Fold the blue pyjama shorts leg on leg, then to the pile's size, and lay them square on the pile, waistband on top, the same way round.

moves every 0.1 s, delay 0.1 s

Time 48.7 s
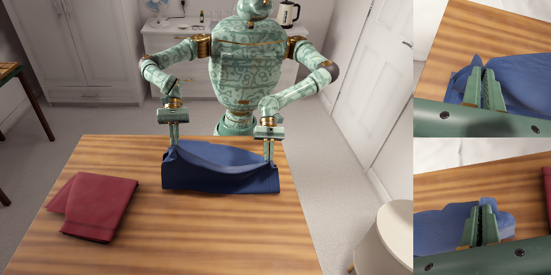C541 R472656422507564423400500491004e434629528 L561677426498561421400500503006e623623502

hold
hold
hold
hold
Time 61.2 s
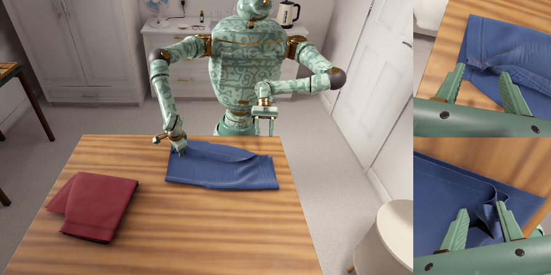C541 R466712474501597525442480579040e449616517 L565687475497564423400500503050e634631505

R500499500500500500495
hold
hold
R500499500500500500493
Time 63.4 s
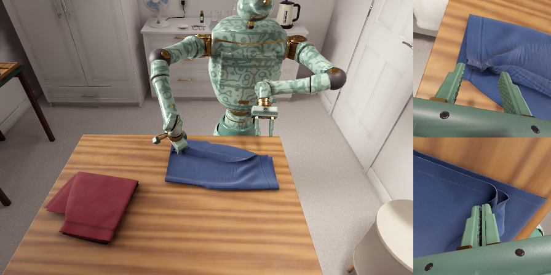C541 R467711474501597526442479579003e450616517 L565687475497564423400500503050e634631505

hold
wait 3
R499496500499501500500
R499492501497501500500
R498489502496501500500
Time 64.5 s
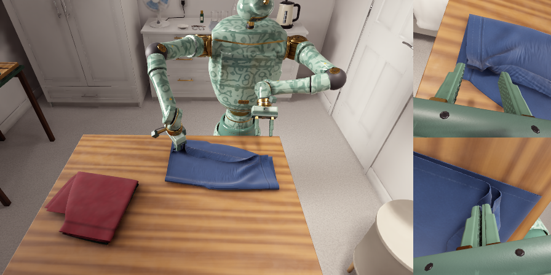C541 R466706474501598519445485582003e446611521 L565687475497564423400500503050e634631505

R496484504494503501500
R496485506493503501500e485488518
R497485507493503501500e484490519
R496486509493504501500
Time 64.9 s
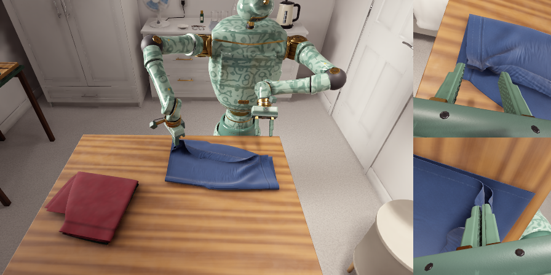C541 R464698476500600508449493586003e438604529 L565687475497564423400500503050e634631505

R496487511492505501500
R496489513491505500500
R496492514491505500500
R496495516492506500500
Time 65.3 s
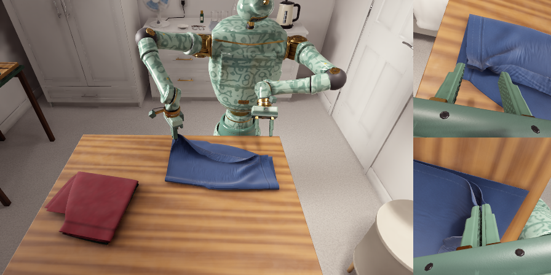C541 R462693481500600495456504590003e431600539 L565687475497564423400500503050e634631505

R497497517491507500500
R497499517491507500500
R497502517491506500500
R497505516492506499500
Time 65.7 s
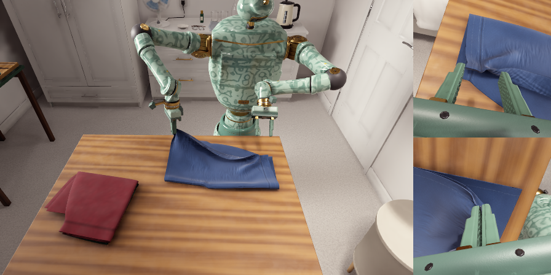C541 R460693488499598482465517592003e424601549 L565687475497564423400500503050e634631505

R498507515492506499500
R499508514492505499500
R499508512493504499500
R499505507496503499500
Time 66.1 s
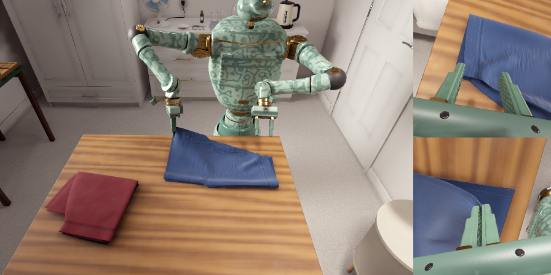C541 R460696494499595470472528592003e419606558 L565687475497564423400500503050e634631505

hold
hold
hold
hold
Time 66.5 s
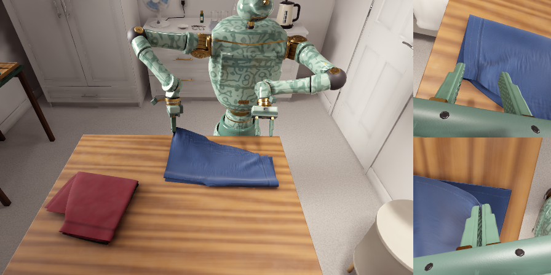C541 R459697495499595468474530592003e419607558 L565687475497564423400500503050e634631505

hold
hold
R500503501498501500500
R500506502496502500500
R500508503496502499500
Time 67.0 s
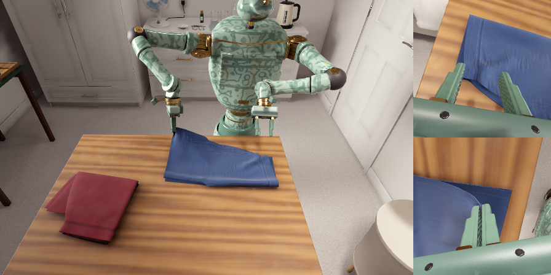C541 R459698495498594467475532591003e418609559 L565687475497564423400500503050e634631505

R500510504495502499500
R499511504494503499500
R499511504493503499500
R499511504494503499500
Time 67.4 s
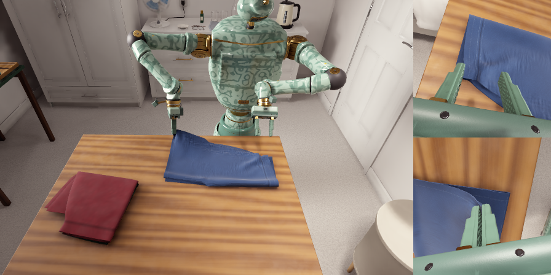C541 R459702496498591459479539590003e416614562 L565687475497564423400500503050e634631505

R500511503494503499500
R500509503495503499500
R500506503496502499500
R500503502
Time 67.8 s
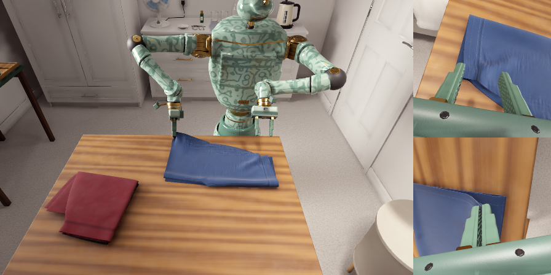C541 R459707497497588453483546587003e415619564 L565687475497564423400500503050e634631505

hold
hold
R500499500
hold
R500499500500500500513
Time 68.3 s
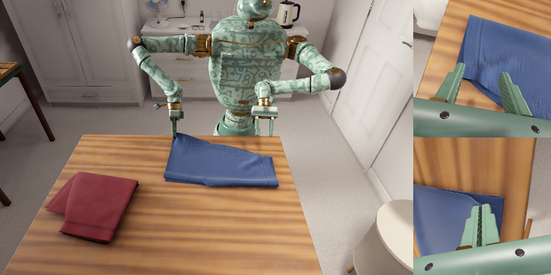C541 R459708498497587452484547586003e414620564 L565687475497564423400500503050e634631505

hold
hold
hold
R500499502500500500516
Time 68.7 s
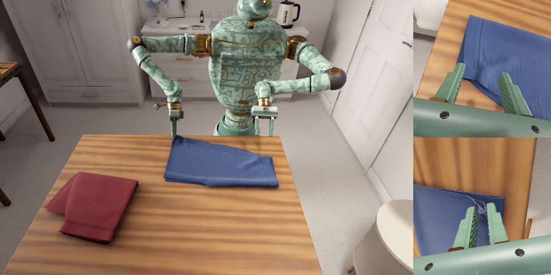C541 R459708498497587452484547586016e414620564 L565687475497564423400500503050e634631505

R500496505
R500492507501500500503
R500488507503500500500
R499485507506500500503
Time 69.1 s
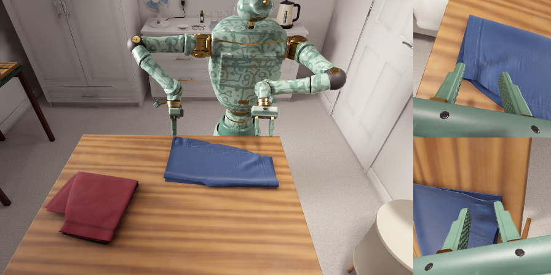C541 R459705500498588453484546587035e413621569 L565687475497564423400500503050e634631505

R499482507508500500500e500497508
R499480506509500500503e501494503
R500479504509500500500
R501478502509500500504
